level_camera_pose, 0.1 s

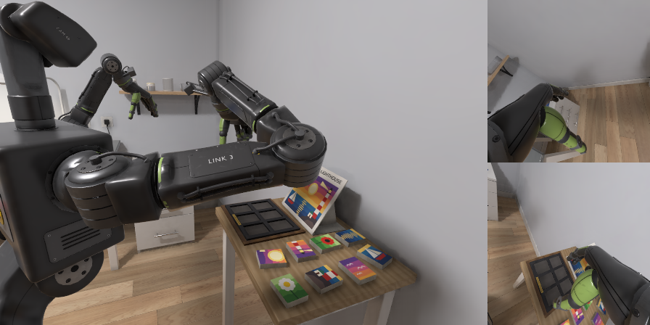R -26 187 718, 0 100 -1, 54 0 84, 83, tips 15 -2 124, 24 96 125, 6 96 125, -10 40 67, -22 39 59. L -418 142 1057, 0 100 0, -59 0 -81, 96, tips 15 12 123, 21 -106 124, 4 -106 125, -13 -107 122, -28 -104 102. Base. Camera 447, 1 30 95, 100 -3 0
R494547430500600499554500584083t500500500i500500500m500500500r500500500l500500500 L395535514500600500441500419096t500500500i500500500m500500500r500500500l500500500 B500500500

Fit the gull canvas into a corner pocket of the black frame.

R503550423500600499544500590074t500503500i500499500m500499500r500501499 L396535514500600500441500419096
